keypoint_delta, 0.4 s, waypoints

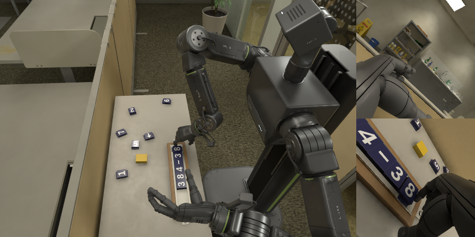R 55 804 605, -1 97 24, -99 1 -11, 31, tips 13 9 104, 13 69 105, 5 37 62, -8 34 55, -18 33 50. L 3 491 258, -54 -3 84, 84 5 54, 81, tips 13 10 103, 18 -89 104, 3 -89 105, -11 -90 102, -24 -88 86. Base. Camera 829, 3 73 68, 100 -4 0

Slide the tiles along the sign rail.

R504501470502500501493499500t500499500i500500500m500500500r500499499l500500499 L500500500500500500500500500 B500500500
